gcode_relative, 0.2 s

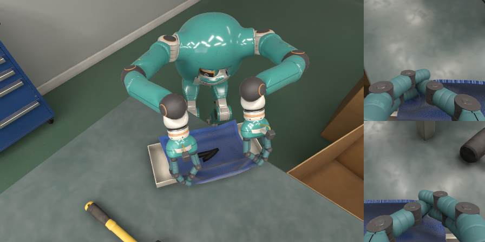R 782 -205 129, 57 13 -81, 20 -98 -1, 0, tips 0 0 144, 12 1 145, -12 11 146. L 738 22 130, 57 11 -82, 21 -98 1, 0, tips 0 -2 143, 12 -1 145, -12 -14 145. Camera 1039 -243 773, -60 5 -80, 9 100 -1

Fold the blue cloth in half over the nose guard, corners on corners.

T1 G91 G1 X-38.5 Y-7.8 Z7.0 A0.7 B-2.6 C0.4 S0.0
T2 G91 G1 X-38.6 Y-7.4 Z6.2 A0.9 B-2.7 C0.1 S0.0
